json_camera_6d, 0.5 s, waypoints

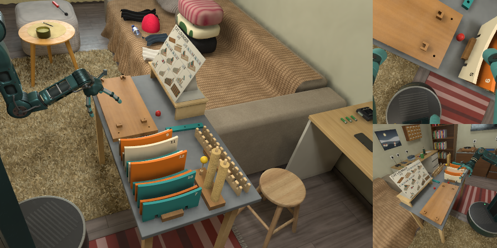R -399 -106 1572, 26 57 78, 36 69 -63, 148, tips 0 -84 153, 73 42 153, -73 42 153. Base. Camera 2014, 11 -74 -66
{"arm": {"position": [-0.399, -0.106, 1.572], "rotation": [0.897, -0.441, 0.024, 0.356, 0.690, -0.630], "gripper": 0.148, "thumb": [0.000, -0.084, 0.153], "index": [0.073, 0.042, 0.153], "middle": [-0.073, 0.042, 0.153]}, "base": [0.000, 0.000, 0.000]}

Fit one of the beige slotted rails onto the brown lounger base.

{"arm": {"position": [-0.371, -0.131, 1.555], "rotation": [0.942, -0.298, -0.157, 0.128, 0.748, -0.652], "gripper": 0.126, "thumb": [0.000, -0.072, 0.153], "index": [0.061, 0.035, 0.153], "middle": [-0.061, 0.035, 0.153]}, "base": [0.000, 0.000, 0.000]}
